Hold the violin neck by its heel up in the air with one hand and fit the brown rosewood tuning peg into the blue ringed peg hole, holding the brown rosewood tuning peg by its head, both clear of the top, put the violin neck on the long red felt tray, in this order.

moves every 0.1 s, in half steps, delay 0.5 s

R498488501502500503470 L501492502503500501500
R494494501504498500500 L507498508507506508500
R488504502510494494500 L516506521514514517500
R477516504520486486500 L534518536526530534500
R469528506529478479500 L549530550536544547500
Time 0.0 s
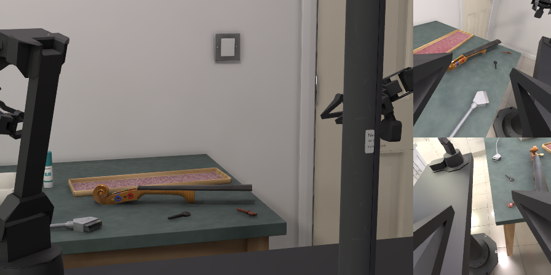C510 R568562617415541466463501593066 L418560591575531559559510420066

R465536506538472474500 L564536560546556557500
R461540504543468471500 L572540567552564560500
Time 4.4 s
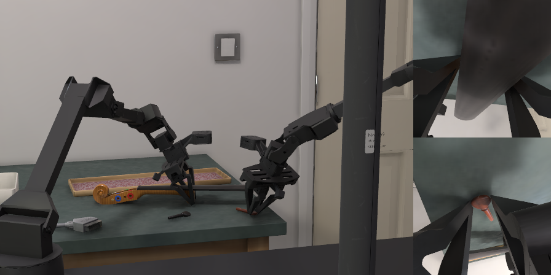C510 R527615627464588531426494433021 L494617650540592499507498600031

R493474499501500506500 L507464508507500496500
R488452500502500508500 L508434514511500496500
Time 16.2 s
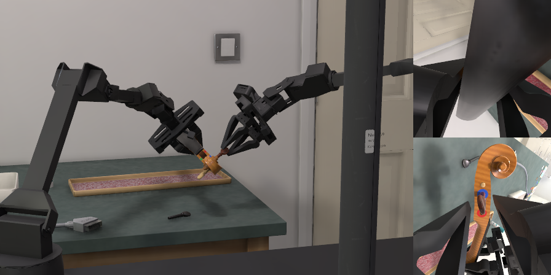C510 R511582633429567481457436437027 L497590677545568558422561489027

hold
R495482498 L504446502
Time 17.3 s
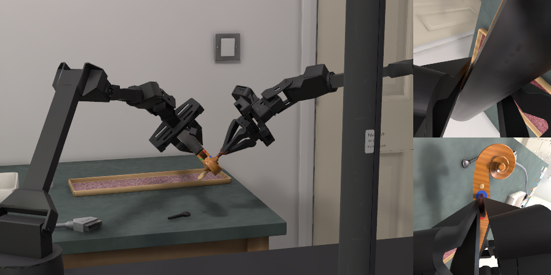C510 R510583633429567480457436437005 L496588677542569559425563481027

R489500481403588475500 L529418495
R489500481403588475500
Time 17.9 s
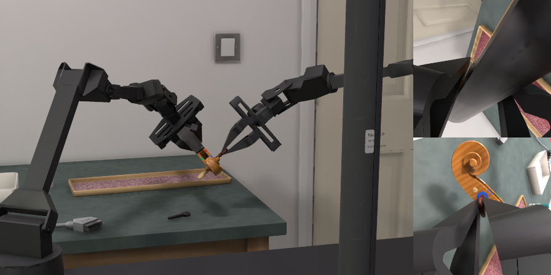C510 R510583633429567481430429512005 L496587677540570559426563476029

R489502481595408526500
R489502481601402528500
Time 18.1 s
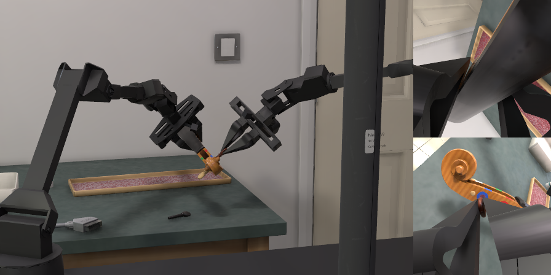C510 R510583633429567481433443548005 L496587677540570559426563476029

R486502480602400530500
R486502480602400530500
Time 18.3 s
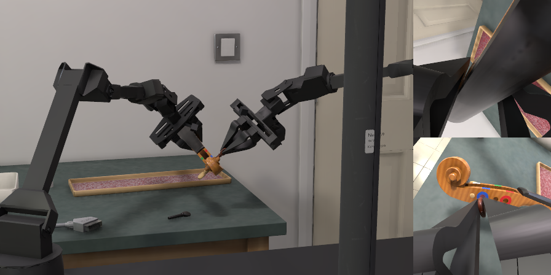C510 R510583633429567481437451560005 L496587677540570559426563476029

R486502480602400530500
R489500481602400530500
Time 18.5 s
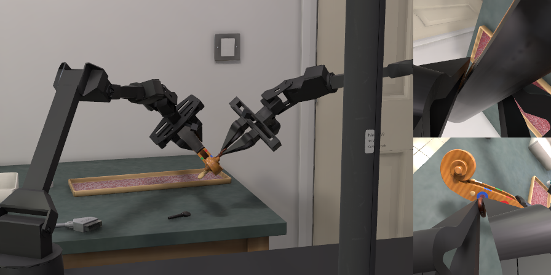C510 R510583633429567481431436534005 L496587677540570559426563476029

R489498481593410526500
R489498481544456512500
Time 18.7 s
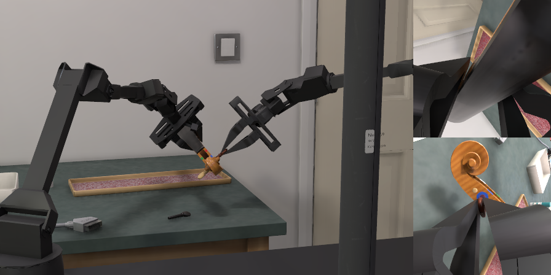C510 R510583633429567481432427495005 L496587677540570559426563476029

R489498481487508498500
R489496481444550486500
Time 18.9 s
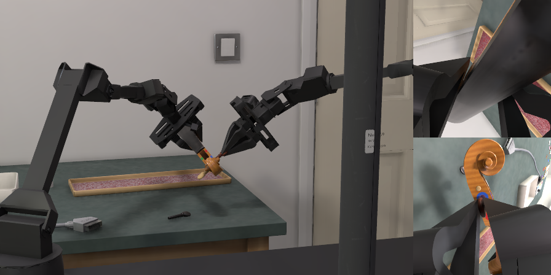C510 R510584633429567481445429457005 L496587677540570559426563476029

R489496481422570480500
R489496481415576479500
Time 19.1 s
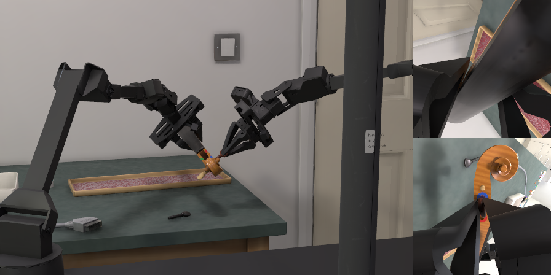C510 R510584633429567481466442426005 L496587677540570559426563476029

R489496481419572479500
R490496483441552485500
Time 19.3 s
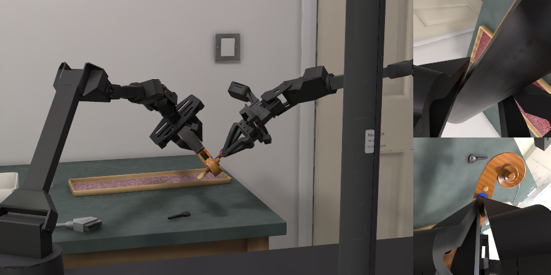C510 R510584633429567481477452415005 L496587677540570559426563476029

hold
R491496484487510498500
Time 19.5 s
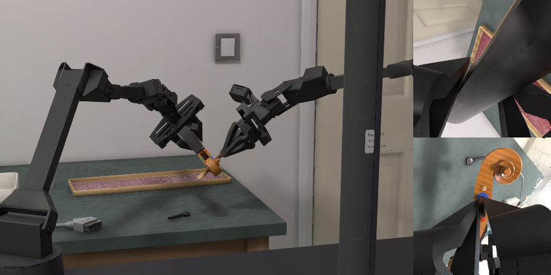C510 R510584633429567481462440430005 L496587677540570559426563476029

hold
hold
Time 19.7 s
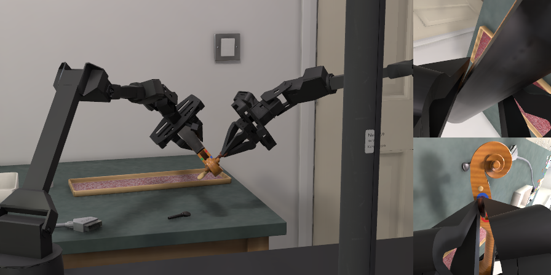C510 R510584633429567481445429456005 L496587677540570559426563476029

hold
R491496484496502500500 L523424496503488477500
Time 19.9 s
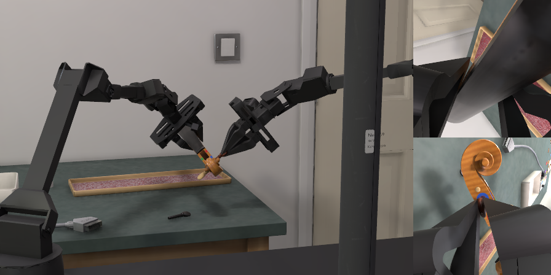C510 R510584633429567480436426478005 L496587677540570559426563476029

R489496485471524493500
R488498484455540489500
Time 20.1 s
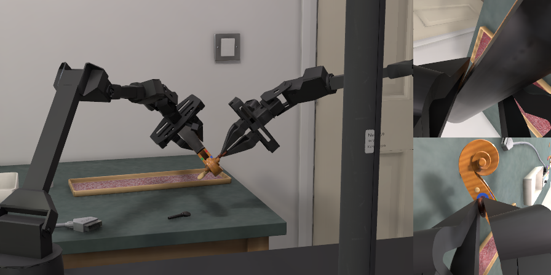C510 R510584633429567480435426481005 L496587677540570559426563476029

R488498484479516496500
R488498484520478507500
R488498484535464510500 L523424496
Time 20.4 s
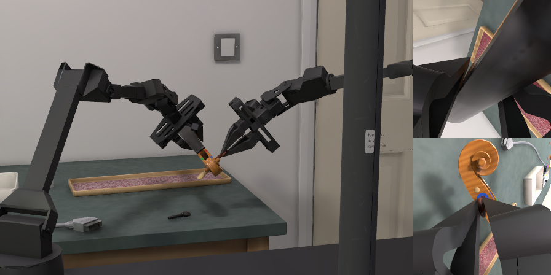C510 R510584633429567480435426482005 L496587677540570559426563476029

hold
R488496484512486505500
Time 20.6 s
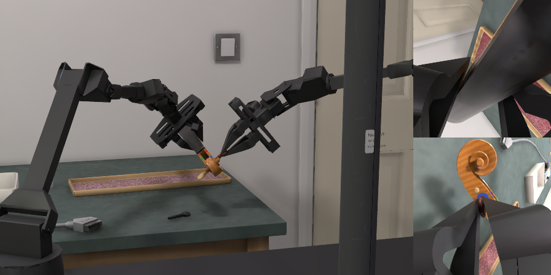C510 R510584633429567480433426491005 L496587677540570559426563476029

hold
hold
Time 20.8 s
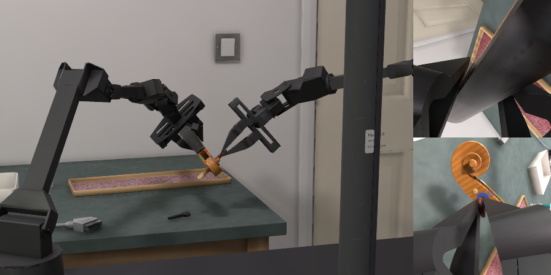C510 R510584633429567480431428502005 L496587677540570559426563476029

R490492487 L519428496506494483500
R494482490502498503500 L513438499510502490500
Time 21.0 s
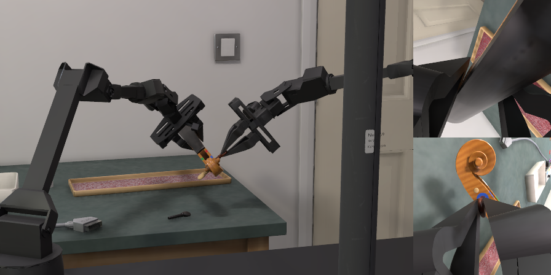C510 R510584633429568481434426486005 L496587677540570559426563476029

R498456497505498509500 L504468500510510497500
R504430502507500512500 L497498502510516506500
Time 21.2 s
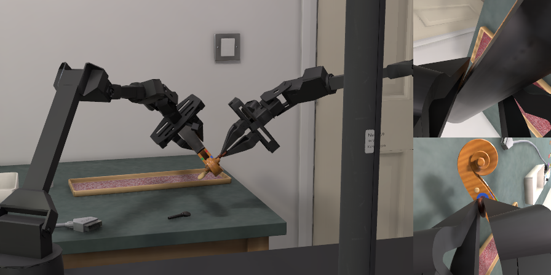C510 R510584633429568481435426483005 L496587677540570559426563476029

R505424504 L492506502508512507500
L492502502505504502490
R505424504 L493498504503502501490
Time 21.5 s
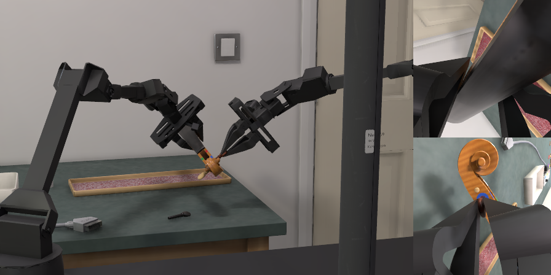C510 R510584633429568481435426482005 L496587677540570559426563476029

L491494505503500501490
hold
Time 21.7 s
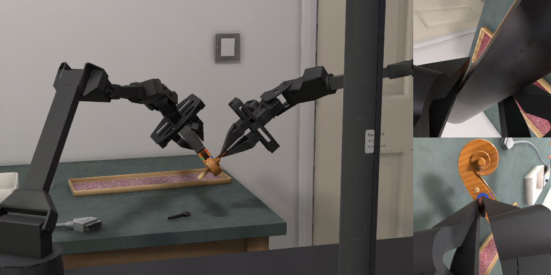C510 R510584633429568481435426482005 L497586677542569559425563479029

hold
hold
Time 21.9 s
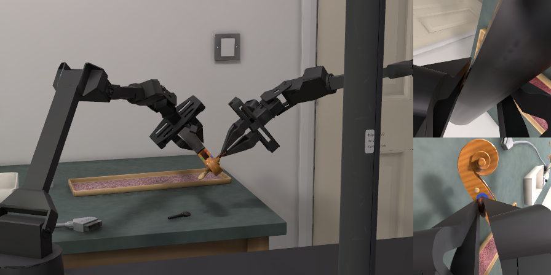C510 R510584633429568481435426482005 L497587677543569558423562483027

R500424504508500514518
hold
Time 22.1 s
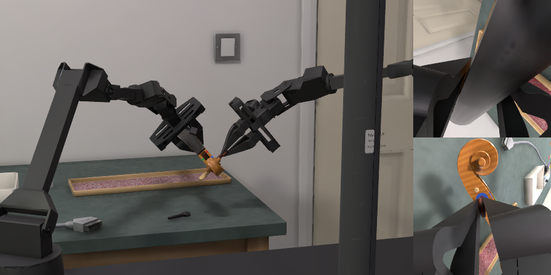C510 R510584633429568480435426482005 L497588677543569558423562484026

hold
L496486505504500500500
R503436501506500510500 L501474502505500497500
